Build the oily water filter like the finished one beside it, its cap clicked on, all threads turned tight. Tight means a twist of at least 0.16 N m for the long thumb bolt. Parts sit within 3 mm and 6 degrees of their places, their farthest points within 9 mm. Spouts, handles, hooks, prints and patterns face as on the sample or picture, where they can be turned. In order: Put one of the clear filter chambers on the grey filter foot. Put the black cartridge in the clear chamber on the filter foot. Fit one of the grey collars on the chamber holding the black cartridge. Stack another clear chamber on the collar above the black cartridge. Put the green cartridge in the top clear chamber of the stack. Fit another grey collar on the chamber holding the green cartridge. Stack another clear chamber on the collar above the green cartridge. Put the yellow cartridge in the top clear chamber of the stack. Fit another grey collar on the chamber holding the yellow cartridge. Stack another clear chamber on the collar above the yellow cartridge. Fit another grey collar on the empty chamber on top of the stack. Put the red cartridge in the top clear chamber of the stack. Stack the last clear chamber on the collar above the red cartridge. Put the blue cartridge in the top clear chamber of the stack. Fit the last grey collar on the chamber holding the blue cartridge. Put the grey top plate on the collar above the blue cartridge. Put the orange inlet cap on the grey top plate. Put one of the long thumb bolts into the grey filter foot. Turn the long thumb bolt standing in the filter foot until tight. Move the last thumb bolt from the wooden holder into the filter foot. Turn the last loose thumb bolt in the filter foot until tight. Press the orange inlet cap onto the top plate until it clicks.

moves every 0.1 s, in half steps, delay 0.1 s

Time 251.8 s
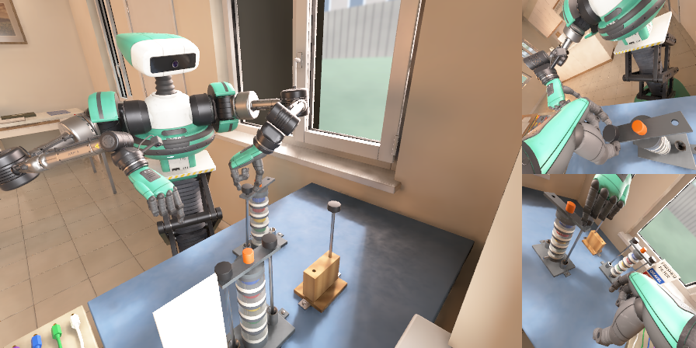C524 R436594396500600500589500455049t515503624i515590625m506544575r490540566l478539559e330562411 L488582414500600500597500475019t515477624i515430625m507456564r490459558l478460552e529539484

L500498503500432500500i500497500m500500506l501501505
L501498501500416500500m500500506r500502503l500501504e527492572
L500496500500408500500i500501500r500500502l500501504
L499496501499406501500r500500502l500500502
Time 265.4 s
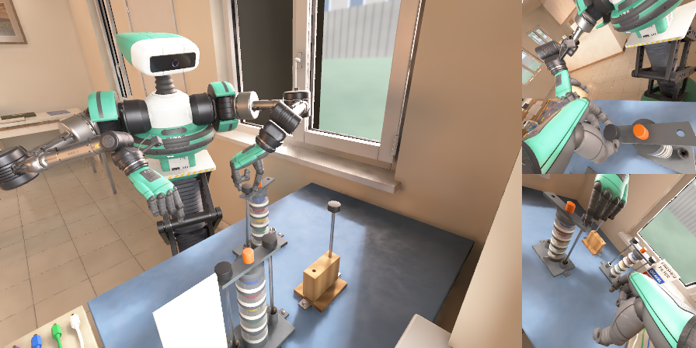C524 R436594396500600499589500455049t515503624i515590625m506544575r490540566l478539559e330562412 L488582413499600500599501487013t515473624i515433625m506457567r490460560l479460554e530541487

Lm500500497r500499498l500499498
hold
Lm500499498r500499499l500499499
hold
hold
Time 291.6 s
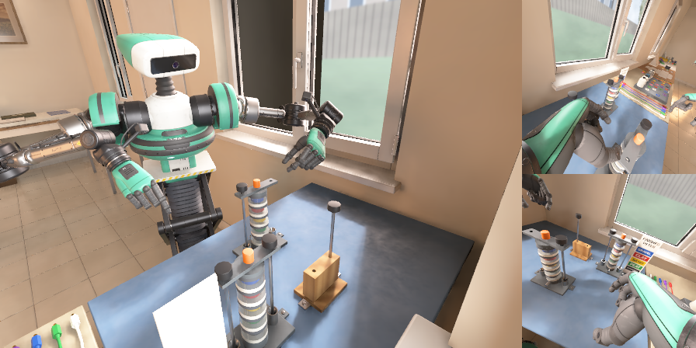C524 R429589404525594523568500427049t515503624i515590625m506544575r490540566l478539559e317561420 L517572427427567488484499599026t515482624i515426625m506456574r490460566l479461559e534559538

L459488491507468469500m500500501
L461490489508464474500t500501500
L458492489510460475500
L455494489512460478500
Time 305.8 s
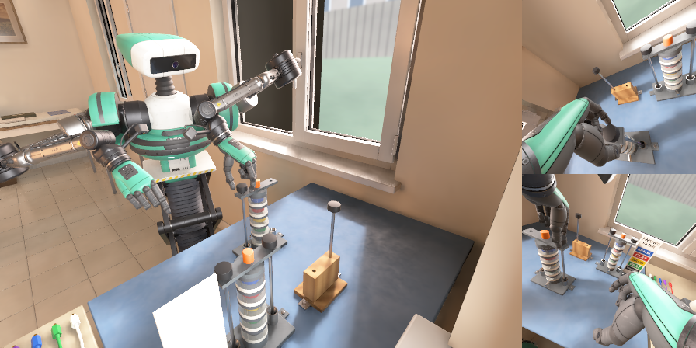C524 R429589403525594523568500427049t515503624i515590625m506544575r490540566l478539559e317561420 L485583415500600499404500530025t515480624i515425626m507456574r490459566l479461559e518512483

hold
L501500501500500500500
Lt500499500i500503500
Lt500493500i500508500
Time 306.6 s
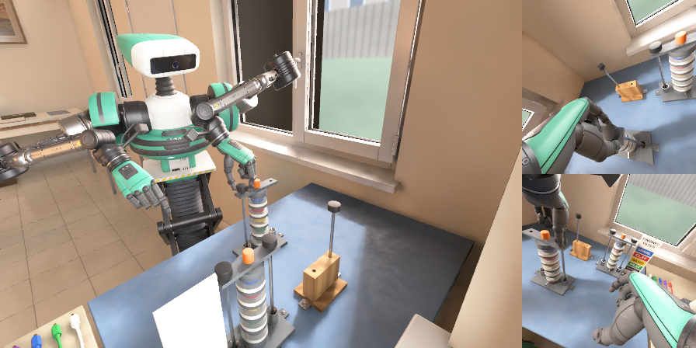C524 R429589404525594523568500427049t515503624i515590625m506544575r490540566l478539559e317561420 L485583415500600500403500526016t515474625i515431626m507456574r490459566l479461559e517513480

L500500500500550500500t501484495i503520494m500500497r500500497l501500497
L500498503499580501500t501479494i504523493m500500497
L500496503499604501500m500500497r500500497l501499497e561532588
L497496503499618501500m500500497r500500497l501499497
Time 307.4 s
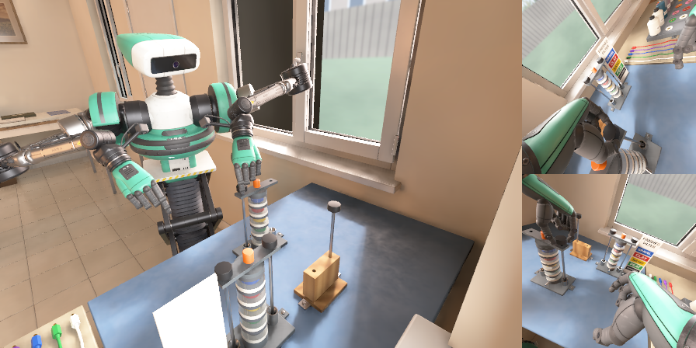C524 R429589403525594523568500427049t515503624i515590625m506544575r490540566l478539559e317561420 L485583415501600500492500600014t516473624i516433626m507456568r490460560l479460554e532522506

L500494500499590501500
L503494500499590501500t501481494m500500497r500499498l500499498
L503496500499590501500
L501496499499596501500
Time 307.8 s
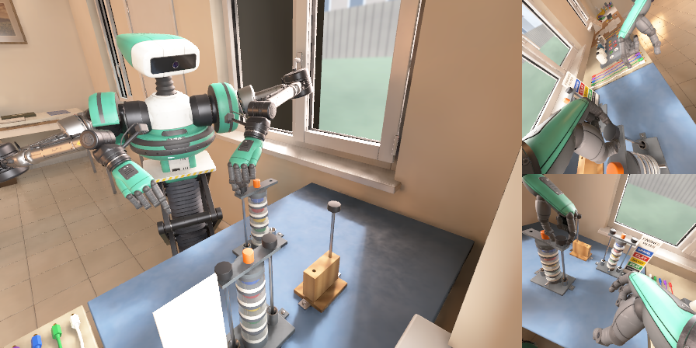C524 R429589403525594523568500427049t515503624i515590625m506544575r490540566l478539559e317561420 L485583415500600500554499584014t516473624i515433626m507456564r490459557l479460552e534526510

L501496499499600501500m500499499r500499499l500499499
L503498500500608500500e481496425
L503498500500616500500
L500498500500622500500
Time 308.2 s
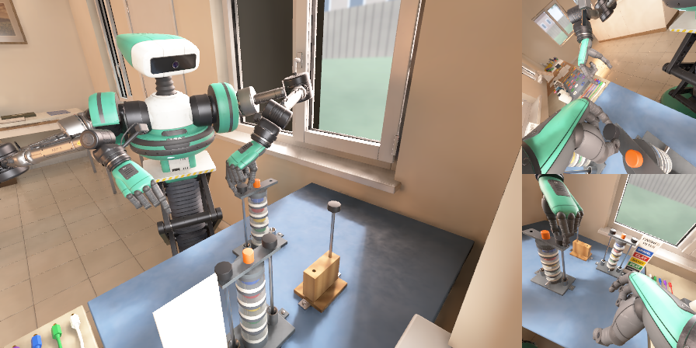C524 R429589404525594522568500427049t515503624i515590625m506544575r490540566l478539559e317561420 L485583415501600500597500526014t517473624i515432626m507455563r490458556l478459551e533529500

L500498500501620501500
L500498500501604501500
L500498500501580499500t499486496i502518495
L501498501501546499500t500495499i501506499
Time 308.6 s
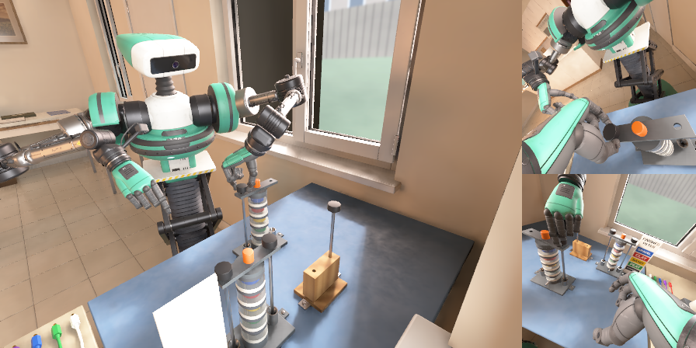C524 R429589403525594522568500427049t515503624i515590625m506544575r490540566l478539559e317561420 L485583415499600499587501450014t517473624i515432626m507455563r490458556l478459551e525530481

Lt500501500i500499500
Lt500501500
L501498501500494497500t500502500i501499500
L500498500500470497500t500502500i501498500
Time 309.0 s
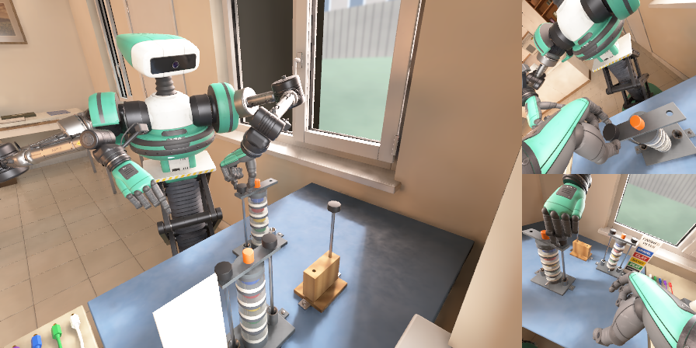C524 R429589404525594523568500427049t515503624i515590625m506544575r490540566l478539559e317561420 L485583415499600500580501440017t517475624i515430626m507455563r490458556l478459551e522530476

L500498500501440499500t500505500i501495500m500501502r500501501l500501501
L501500501500410500500t499505500i499495499m500501505r500503503
L503498503500390500500i499497499m500502507r500502506l500501504
L501498501500378500500m499501507l501501504
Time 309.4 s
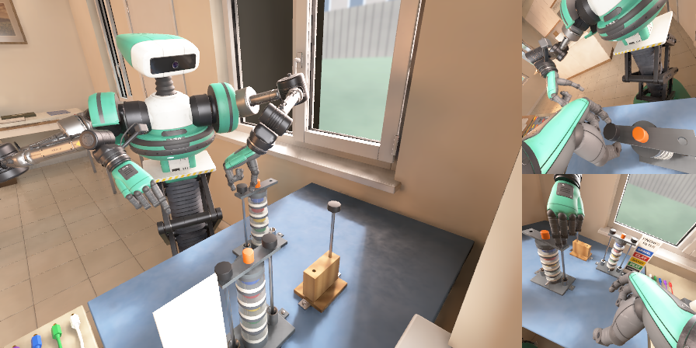C524 R429589403525594523568500427049t515503624i515590625m506544575r490540566l478539559e317561420 L485583415501600500596499474023t516479624i516426626m507456565r490459557l478459551e527529484

L499496501499378501500t499501500i500501500m499500506r500500504l501501506
L499496501499386501500
L499496501499396501500r500500502l500500504
L499498501499406501500m500500501r500500502l500500502
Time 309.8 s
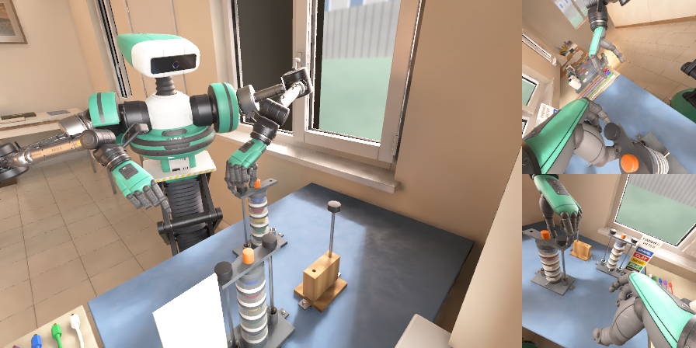C524 R429589404525594523568500427049t515503624i515590625m506544575r490540566l478539559e317561420 L486583415501600501578499562025t515481624i515425625m506457573r490460563l479461558e533525504

L497498503499414501500
L497498503500420500500r500500502e470430514
L496500501501422501500
L499500501503420500500e457430485
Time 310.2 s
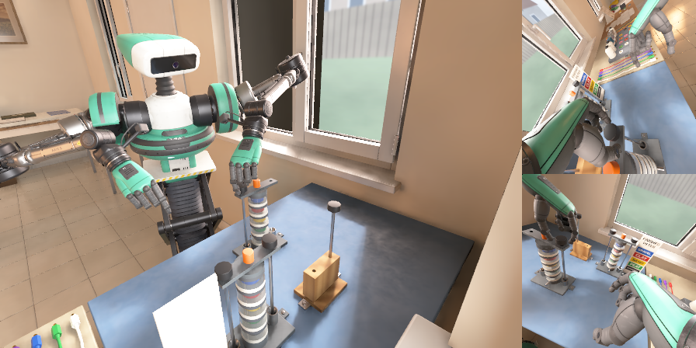C524 R429589404525594523568500427049t515503624i515590625m506544575r490540566l478539559e317561420 L485583415500600500529500596024t515481624i515426625m506457574r490460565l479461559e530515511

L499500501503418500500e474466475
L499500499501410499500e488492457
L500502497501396499500e487504431
L500500497500382500500e485520406
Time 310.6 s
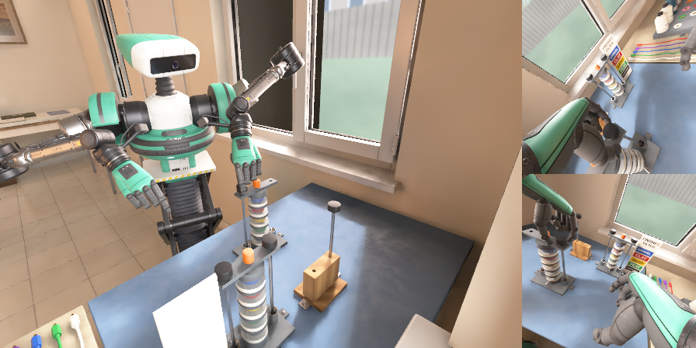C524 R429589404525594523568500427049t515503624i515590625m506544575r490540566l478539559e317561420 L485583416500600501477499597024t515481624i515426625m506457574r490460566l479461559e524506506

L499500496500376500500e480534391
L497500497501384499500e473534395
L499502501503404500500e469530415
L499500501503432500500e480530442
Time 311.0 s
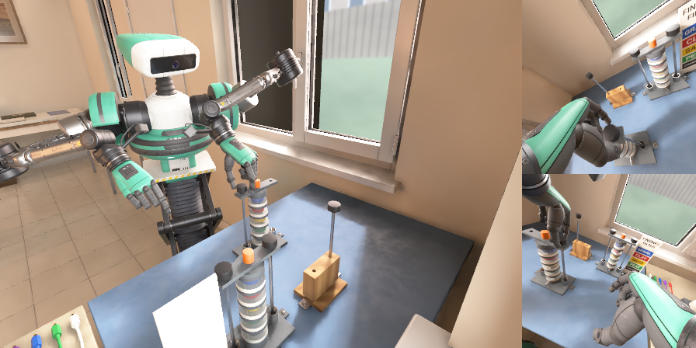C524 R429589404525594523568500427049t515503624i515590625m506544575r490540566l478539559e317561420 L485583415500600499409500541024t515481624i515426625m506457574r490460566l479461559e520511487

L500500503503466500500
hold
L501500501500498500500
L500500500
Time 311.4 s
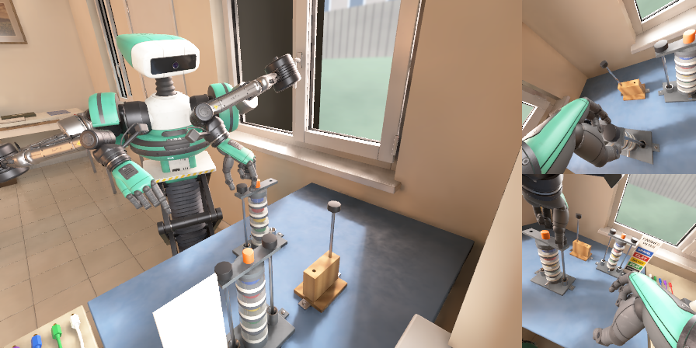C524 R429589404525594522568500427049t515503624i515590625m506544575r490540566l478539559e317561420 L485583415500600500402500520024t515481624i515426625m506457574r490460566l479461559e518515479

hold
Lt500496500i500504500
L500500500500502500500t500490500i500510500
Lt500489500i500511500
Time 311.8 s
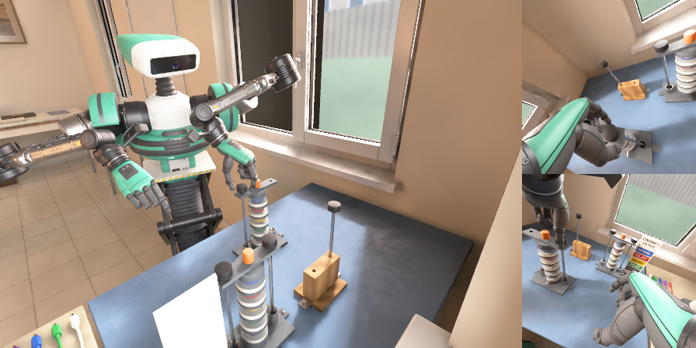C524 R429589404525594523568500427049t515503624i515590625m506544575r490540566l478539559e317561420 L485583415500600500402500519022t515479624i515427625m506457574r490460566l479461559e517515479

L500500500500502500500t500499500i500502500
L500500500500516500500t500493498i501507498m500500499r500499499l500500499
L500500500500542500500t501485496i502515495m500500497r500500497l501500497
L500498503500572500500t502480494i503520493e540512553
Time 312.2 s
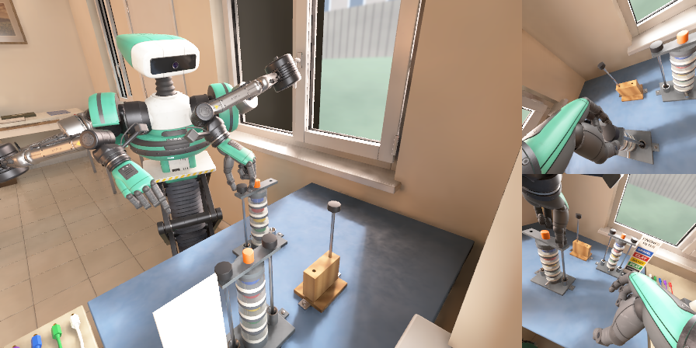C524 R429589403525594523568500427049t515503624i515590625m506544575r490540566l478539559e317561420 L485583415500600500404500527015t515474624i515432625m506457573r490460565l479461559e518515480

L500498503499598501500i503519494m500500497r500500497
L500496503499614501500t501480494i503520494m500500497r500500497l500500498
L499496501497620500500m500500497l500500498e557548602
L499496501496616501500t500480494m500500497r500500497l500500498e542544594
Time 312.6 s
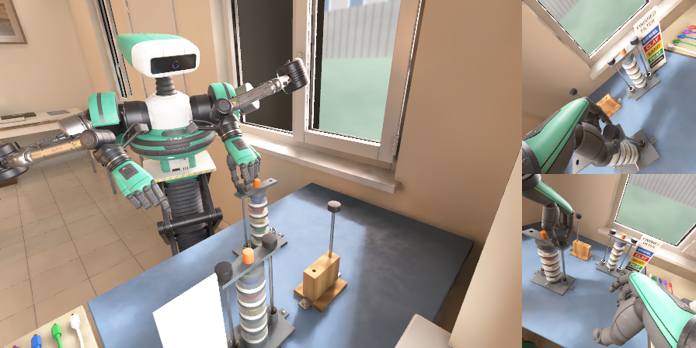C524 R429589404525594523568500427049t515503624i515590625m506544575r490540566l478539559e317561420 L485583415500600501444499583014t517473624i515432625m506457569r491460562l479461556e528519494

L501496501497606503500m500500497r500500497l500499498e523516579
L501496501497598503500
L500494500497592500500t500481494i503522493m500500497r499499498l500499498
L501496499499588501500
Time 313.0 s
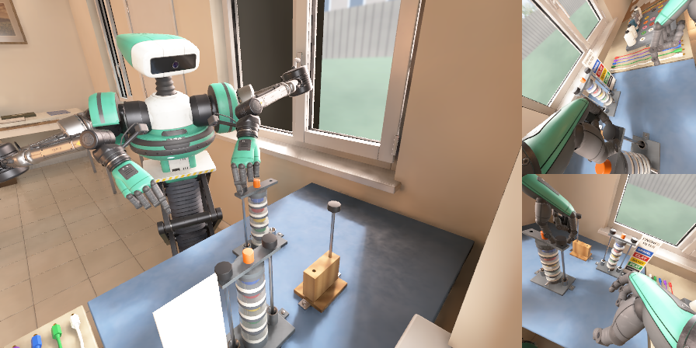C524 R429589403525594523568500427049t515503624i515590625m506544575r490540566l478539559e317561420 L485584415500600501516499599013t516473624i515432625m506457566r491460559l479460553e534524510

L501496499499588501500
L501496499499592501500m500499499r500499499l500499499
L501496499499596501500
L501498499500602503500e490510439
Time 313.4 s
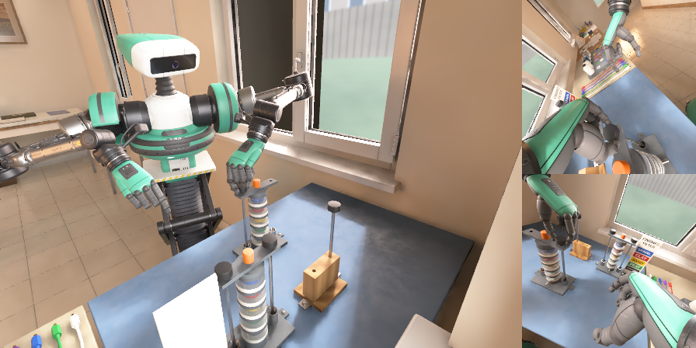C524 R429589404525594522568499427049t515503624i515590625m506544575r490540566l478539559e317561420 L485584416501600500573499569014t517473624i515432625m506456564r490459557l478459552e535529508

L501498499501608501500t499481494m500499499r500499499e473478419
L501498499501614501500
L501498499500620500500
L501498499501612501500
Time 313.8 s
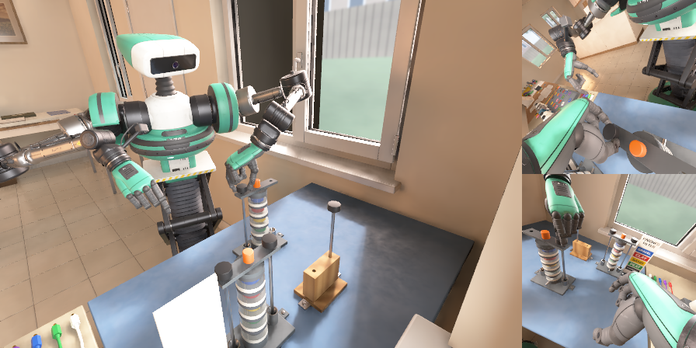C524 R429589404525594522568499427049t515503624i515590625m506544575r490540566l478539559e317561420 L485583415500600500600500498014t517472624i515432625m506455563r490458556l478458551e530527493

L500498500501594501500
L500498500500564500500t499491498i502511498
L500498500501530499500t501500500i500500501
Lt500501500i500499500
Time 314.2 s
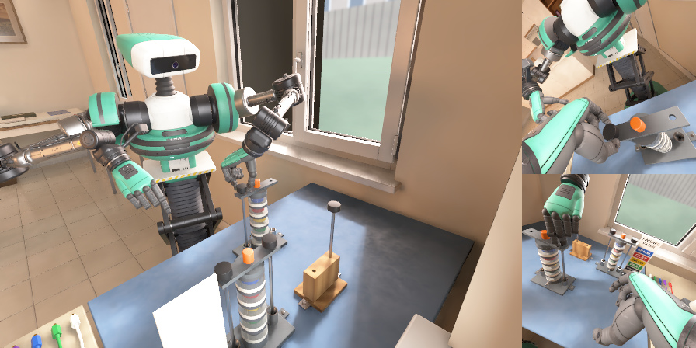C524 R429589404525594522568500427049t515503624i515590625m506544575r490540566l478539559e317561420 L485583415499600499583500444015t516473624i515431626m506455563r490458556l478458551e523529478

Lt500502500i500499500
L500500500500482500500t500502500i500499499
L500500500500454500500t500502500i500498500
L501498501500424500500t499505500i500496499m500501504r500500503l500501501
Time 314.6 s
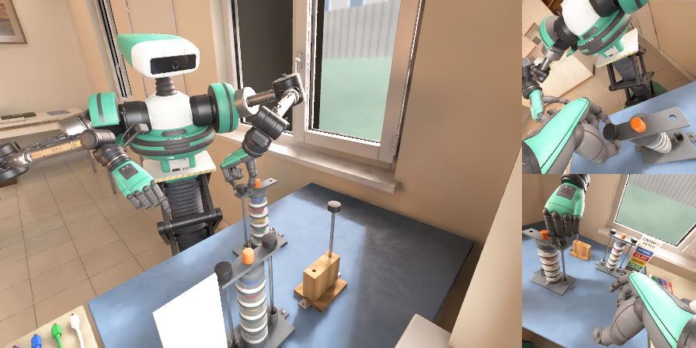C524 R429589403525594523568500427049t515503624i515590625m506544575r490540566l478539559e317561420 L485583415500600500587500450018t517475624i514429626m506455563r490458556l478458551e523528478

L503498503500400500500m500502507r500501504l501503503
L501496501500384500500t499504500m500501508r500503505l501502505
L500496503500378500500m500500506r500501505l500501503
L499496501499384501500t499501500m500500505r500500504l500500502
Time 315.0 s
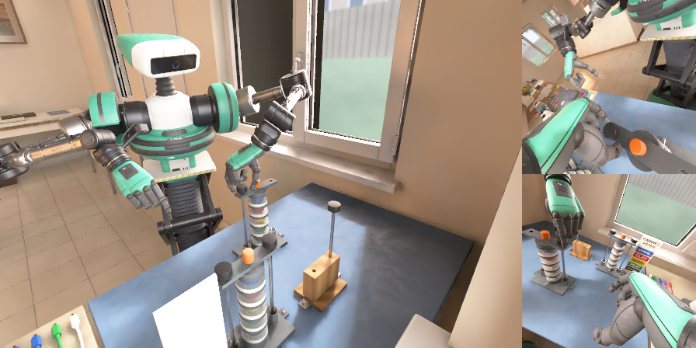C524 R429589404525594523568500427049t515503624i515590625m506544575r490540566l478539559e317561420 L486583415501600500598499520024t516480624i514425625m506457570r490460561l479461555e530527493

L499498501499394501500m500500502r500499503l501501502
L497498500499402501500m500500502r500500502l501500502
L496498501499412501500r500500502e477432534
L496498501501420501500l500500502
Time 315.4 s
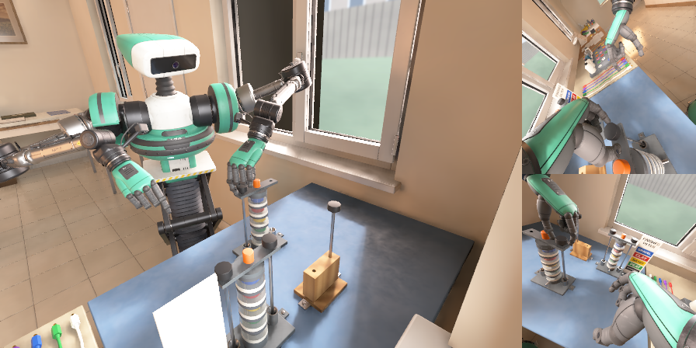C524 R429589404525594523568500427049t515503624i515590625m506544575r490540566l478539559e317561420 L485583415500600500558500581025t515480624i515425625m506457573r490460565l479461558e532521508

L499498501501424501500
L500500503503424500500e441414491
L499500501501424499500e458448484
L500500500501424499500e486488475
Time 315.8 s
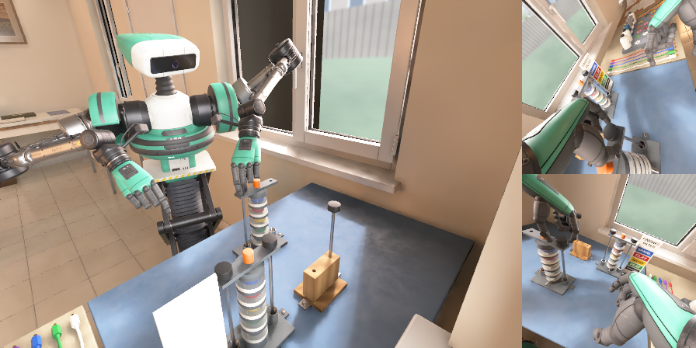C524 R429589404525594523568500427049t515503624i515590625m506544575r490540566l478539559e317561420 L485583416500600500507500600025t515480624i515425625m506457574r490460566l479462559e523503510

L499500499500412500500e504516456
L500500497500394500500e505532428
L500500497501382499500e501546402
L499500496501378499500e492556389
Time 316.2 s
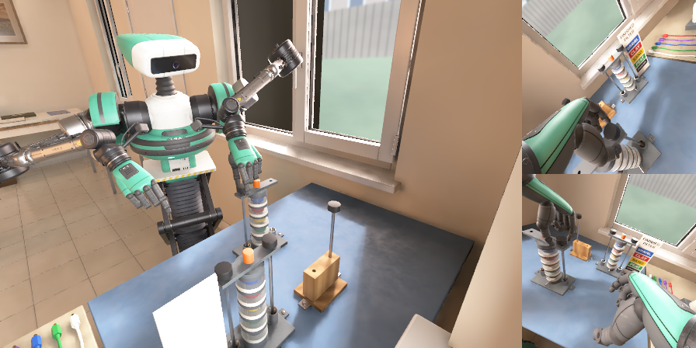C524 R429589404525594522568500427049t515503624i515590625m506544575r490540566l478539559e317561420 L485583416500600500444500583025t515480624i515425625m506457574r490460566l479462559e521504501

L497500497501390499500e475538401
L499502501503408500500e474534421
L500500503503440500500e487532450
L500502503501472501500
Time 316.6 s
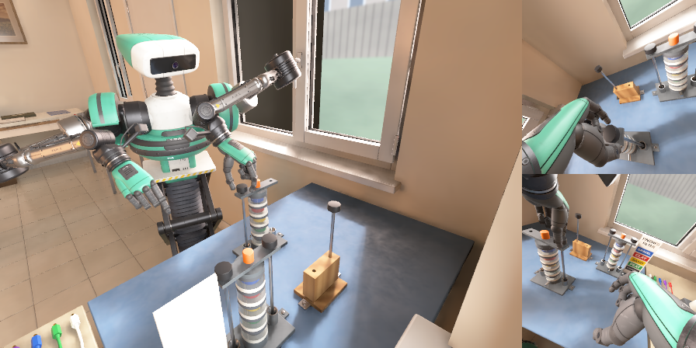C524 R429589403525594523568499427049t515503624i515590625m506544575r490540566l478539559e317561420 L485583415500600500403500525025t515480624i515425625m506457574r490460566l479462559e518513482

hold
hold
L499500501
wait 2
L497500500e503508497
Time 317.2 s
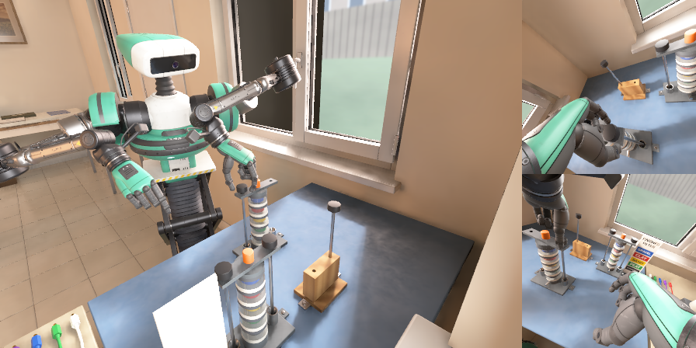C524 R429589404525594523568500427049t515503624i515590625m506544575r490540566l478539559e317561420 L485583415500600500402500519025t515480624i515425625m506457574r490460566l479462559e518515479

hold
L500500500
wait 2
Lt500497500i501502500
Lt500492500i501508500
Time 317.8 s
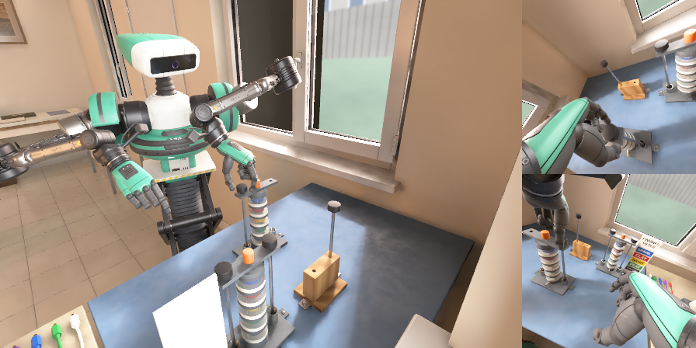C524 R429589404525594523568500427049t515503624i515590625m506544575r490540566l478539559e317561420 L485583415500600500402500519025t515480624i515425625m506457574r490460566l479462559e518516479

L500500500500502500500t500489500i500510500
L500500500500508500500t500491500i500510500
L500500500500530500500t500499500i500502500
L501500501500558500500t501491497i502509497m500500498r500500498l500499498
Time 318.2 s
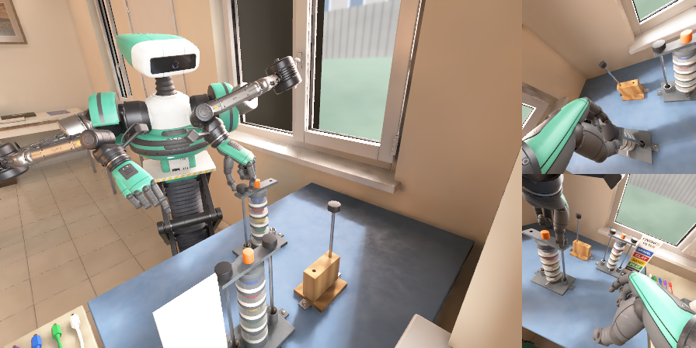C524 R429589404525594523568500427049t515503624i515590625m506544575r490540566l478539559e317561420 L485583415500600500403500523015t515474625i515431626m506457574r490460566l479462559e518516479

L501500501499588501500t501483494i503517494m500500497r500500497l501500497
L500498503499610501500t501481494i503518494m500500497l501500497e559530592
L500496503497620500500t501480494i503519494m500500497r500500497l501499497e554528605
L500496503497620500500m500500497r500500497l501499497
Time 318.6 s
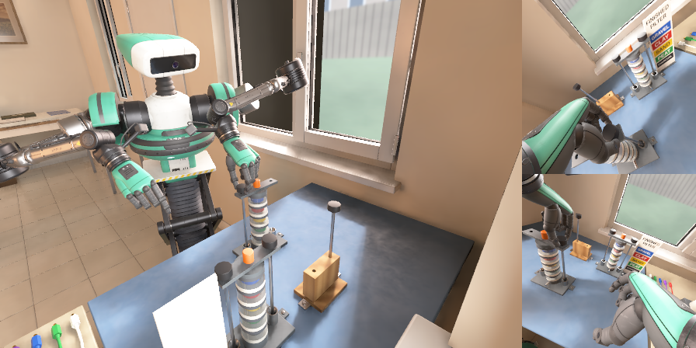C524 R429589404525594523568500427049t515503624i515590625m506544575r490540566l478539559e317561420 L485584415500600501437499578013t516473624i516432625m506457571r490460563l479461556e527519492

L499496501497610500500t500480494m500500497e528518585
L500496500497600503500t500481494m500500497r500500497l500500498e514506563
L500494500497592503500
L501494499497588503500i502520494m500500497r499499497l500499498
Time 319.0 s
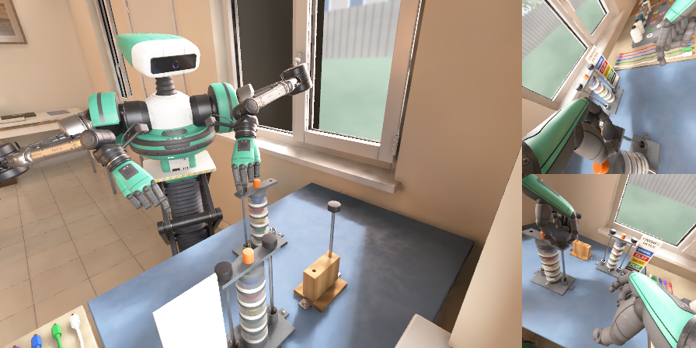C524 R429589404525594523568500427049t515503624i515590625m506544575r490540566l478539559e317561420 L485584415500600501509499600013t515473624i516432625m506456567r491460560l479460553e533522509

L501496499497586500500
L501496499497590500500
L501496499499594501500m500499498r500499498l499499499
L503498497500598500500
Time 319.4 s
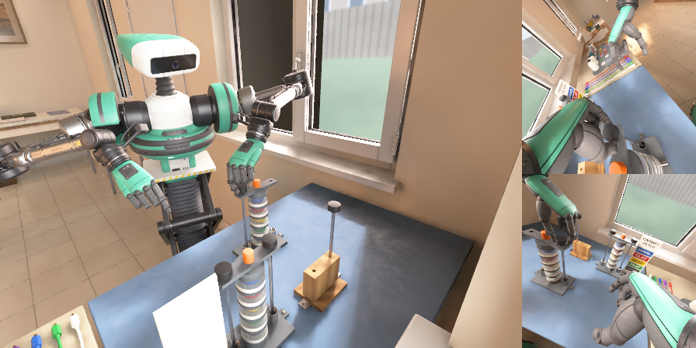C524 R429589404525594522568499427049t515503624i515590625m506544575r490540566l478539559e317561420 L485584416500600500566500575013t516473624i516432625m506456565r490459557l479459552e534527509

L501498499500606500500e481494425
L501498499500612500500
L500498497500618500500
L499498499500618500500
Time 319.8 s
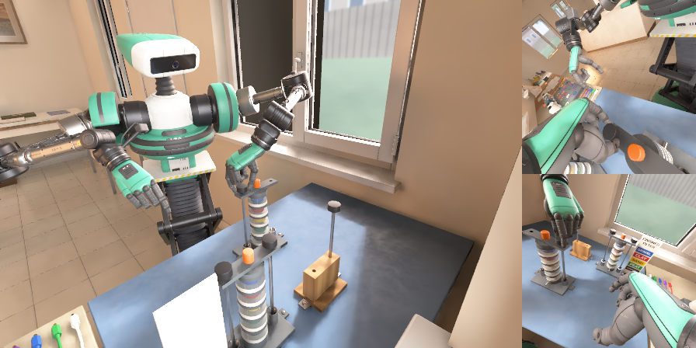C524 R429589404525594522568499427049t515503624i515590625m506544575r490540566l478539559e317561420 L485584415500600500600500509014t517472624i516432625m506455563r490458556l478458551e531528496

L499500499500604500500
L499498499501582501500t499486496i502515496r500499500
L500498500501548499500t500495499i501505499
Lt500501500i500499500r500501500
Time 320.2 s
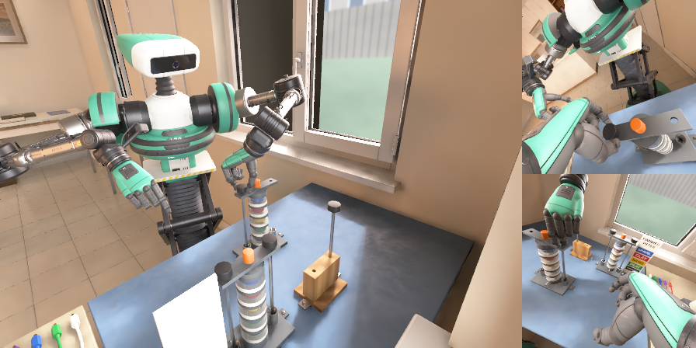C524 R429589404525594522568500427049t515503624i515590625m506544575r490540566l478539559e317561420 L485583415499600499584501446014t517472624i516431625m506455563r490458556l478458551e524529479

Lt500501500i500499500r500501500
L499500501501494499500t500502500i500499500
L499500501501470499500t499502500i500498500
L500500500501440499500t499504500i500497500
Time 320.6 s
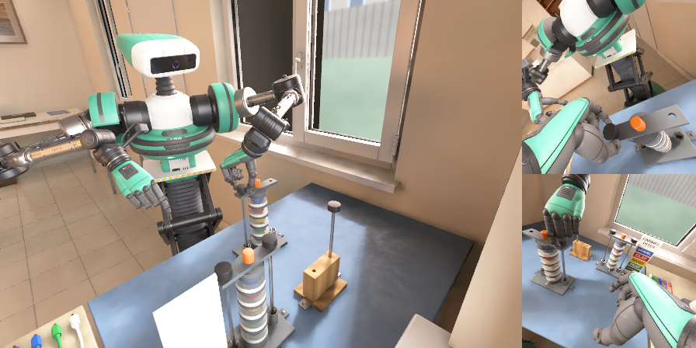C524 R429589404525594523568500427049t515503624i515590625m506544575r490540566l478539559e317561420 L485583415500600500584500446017t517475624i516429625m506455563r490458556l478458551e523529477

L501498501500410500500i500498500
L503496503500390500500t500503500m500501502r500500502l500500501
L503496503500382500500t499503500m500501506r500500504l501501504
L500498503500382500500i500499500r500501503l500501503
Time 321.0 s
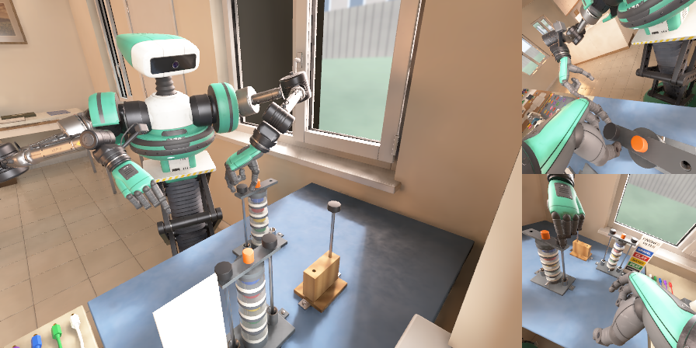C524 R429589404525594523568500427049t515503624i515590625m506544575r490540566l478539559e317561420 L485584415501600500600499509022t516478624i516427625m506456564r490459557l478459551e529528490

L499498501499388501500m500500506r500501506l501502505
L499496501499396501500i499499500m500500505l500500503
L499496501499406501500m500500504r500500504l500499503
L497498503499416501500m500500503r500500502l500500502
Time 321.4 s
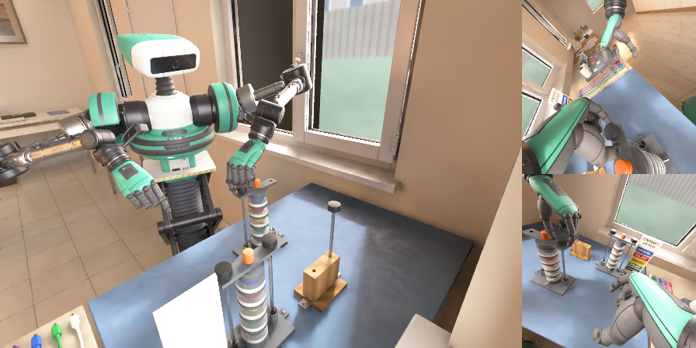C524 R429589404525594523568500427049t515503624i515590625m506544575r490540566l478539559e317561420 L485583415500600500564500577024t516480624i515426625m506457572r490460563l478460557e533523507

L496500501500422500500r500500502
L499500501503422500500
L499500501503420500500l501500501e463440482
L499500501501420499500l501500501e482478474
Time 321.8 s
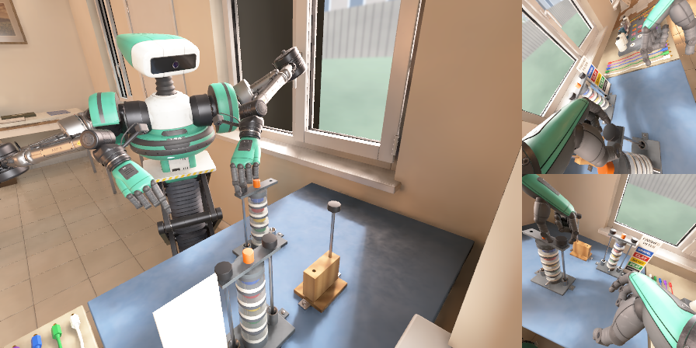C524 R429589404525594523568500427049t515503624i515590625m506544575r490540566l478539559e317561420 L485584415500600500513500599024t516480624i515426625m506457574r490460566l478460558e527509510

L499500499501412499500e488496454
L500502497500396500500l500501501e487508428
L500500497500382500500e485524406
L500500497501378499500e479534393
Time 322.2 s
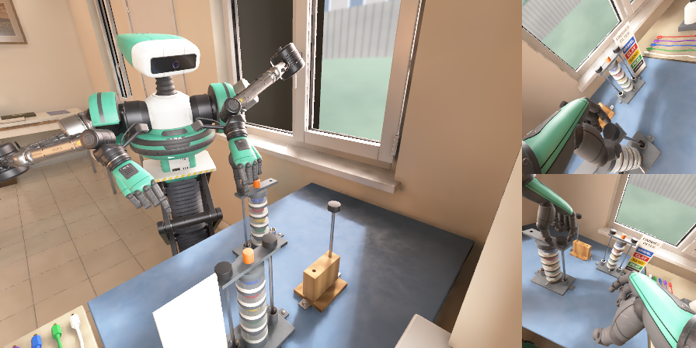C524 R429589404525594522568499427049t515503624i515590625m506544575r490540566l478539559e317561420 L485583415500600500448500585024t516480624i515426625m506457574r490460566l479461560e523507502

L499500499501386499500e470532398
L499500499501404499500e468526416
L499502501503432500500e483532442
L500500503503466500500
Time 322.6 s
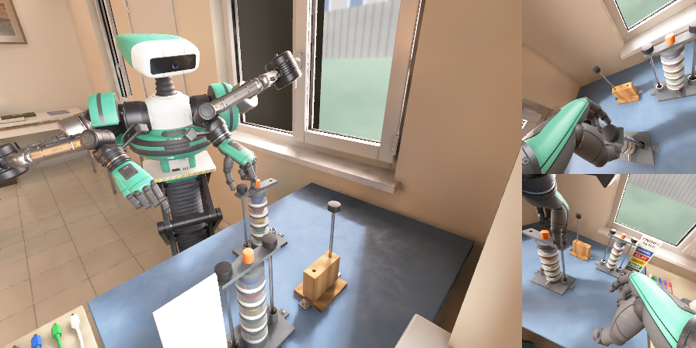C524 R429589403525594523568500427049t515503624i515590625m506544575r490540566l478539559e317561420 L485583415500600499404501527024t516480624i515426625m506457574r490460566l478461560e518513482

L500500503
hold
hold
Lt499496500i500505500
Lt499490500i500510500
